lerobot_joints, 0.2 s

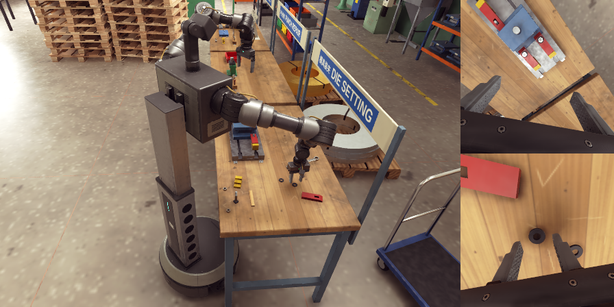R joints 74 51 -119 98 -50 -15 74, 421 -392 41, 0 0 -100, -87 50 0, 48. L joints 125 19 -126 83 -72 35 149, 590 230 447, 0 0 -100, 0 100 0, 110. Torso joints 929. Base. Camera -631 -1040 1163, 51 59 -62, 76 -65 1
{"right_j1.pos": 73.8, "right_j2.pos": 50.9, "right_j3.pos": -119.1, "right_j4.pos": 97.6, "right_j5.pos": -49.6, "right_j6.pos": -15.1, "right_j7.pos": 73.6, "right_grip.pos": 43, "left_j1.pos": 125.0, "left_j2.pos": 19.1, "left_j3.pos": -125.8, "left_j4.pos": 82.7, "left_j5.pos": -71.8, "left_j6.pos": 35.4, "left_j7.pos": 148.8, "left_grip.pos": 100, "t1.pos": 929.2, "forward.pos": 0.0, "left.pos": 0.0, "turn_left.pos": 0.0}

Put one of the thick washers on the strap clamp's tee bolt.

{"right_j1.pos": 72.8, "right_j2.pos": 50.3, "right_j3.pos": -119.0, "right_j4.pos": 96.4, "right_j5.pos": -48.8, "right_j6.pos": -15.0, "right_j7.pos": 73.1, "right_grip.pos": 40, "left_j1.pos": 125.0, "left_j2.pos": 19.0, "left_j3.pos": -125.8, "left_j4.pos": 82.6, "left_j5.pos": -71.8, "left_j6.pos": 35.5, "left_j7.pos": 148.8, "left_grip.pos": 100, "t1.pos": 929.1, "forward.pos": 0.2, "left.pos": 0.0, "turn_left.pos": 0.0}
